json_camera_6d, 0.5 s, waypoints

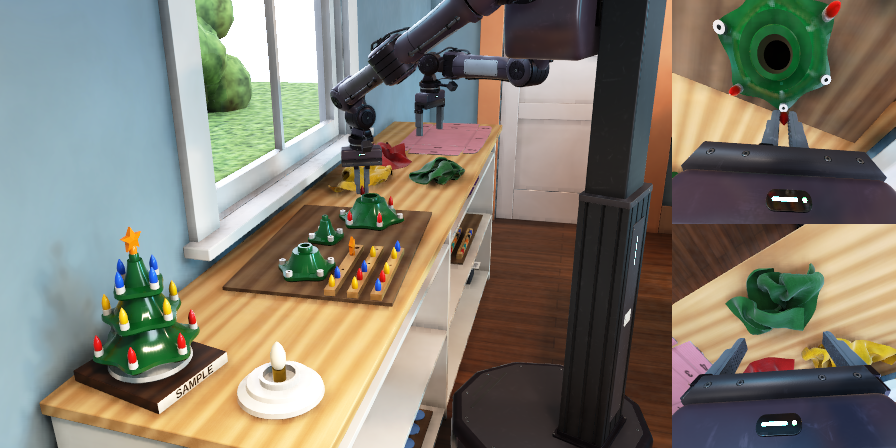R 307 -312 2107, 4 94 35, -64 30 -71, 110. L 74 -98 1819, 4 94 35, -100 5 -3, 12. Base. Camera 626, -4 -94 -35
{"right": {"position": [0.307, -0.312, 2.107], "rotation": [0.766, 0.194, -0.613, -0.641, 0.295, -0.708], "gripper": 0.110}, "left": {"position": [0.074, -0.098, 1.819], "rotation": [0.043, 0.350, -0.936, -0.998, 0.053, -0.026], "gripper": 0.012}, "base": [0.000, 0.000, 0.000]}

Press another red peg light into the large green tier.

{"right": {"position": [0.307, -0.312, 2.107], "rotation": [0.766, 0.194, -0.613, -0.641, 0.296, -0.708], "gripper": 0.110}, "left": {"position": [0.075, -0.090, 1.824], "rotation": [0.042, 0.351, -0.935, -0.998, 0.054, -0.025], "gripper": 0.000}, "base": [0.000, 0.000, 0.000]}
